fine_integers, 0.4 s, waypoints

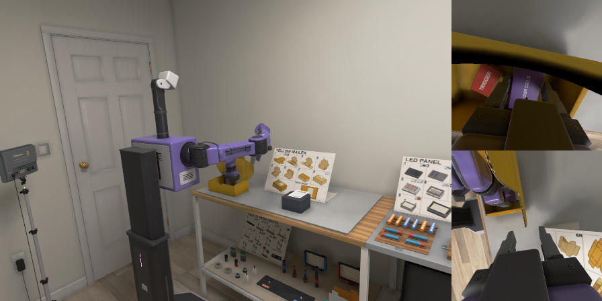R 615 -191 228, 6 34 -94, 100 -4 5, 50. L 554 -45 40, 10 -1 -99, -4 -100 0, 67. Base. Camera -849 -1163 655, 75 63 -20, 63 -78 -6
61451,-19062,22822,-20855,-20290,-4157,5007,55394,-4536,3986,31329,-570,1646,6692,0,0,0

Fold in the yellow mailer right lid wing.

61458,-19072,22821,-20852,-20286,-4158,5007,53718,-4506,11986,31244,-840,1744,6092,22,0,2
